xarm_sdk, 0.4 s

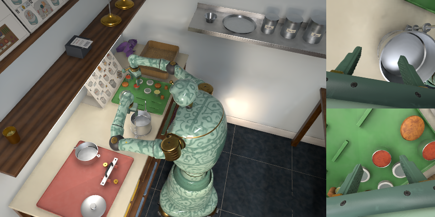R 669 -317 92, 0 1 -100, 91 -41 0, 74. L 504 11 138, 6 -21 -98, -96 -29 0, 74. Base. Camera -196 987 1556, 28 -60 -75, -89 -46 4
right.set_servo_cartesian([668.8, -316.9, 91.6, -179.8, -0.4, 66.1])
right.set_gripper_position(575)
left.set_servo_cartesian([503.7, 10.8, 138.0, 179.8, -12.3, -73.3])
left.set_gripper_position(575)
base.move(0.0, 0.0, 0.0)

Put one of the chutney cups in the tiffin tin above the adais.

right.set_servo_cartesian([669.0, -316.5, 91.5, -179.8, -0.4, 66.1])
left.set_servo_cartesian([510.4, 33.5, 145.9, 180.0, -11.3, -55.8])
base.move(0.0, 0.1, 0.0)
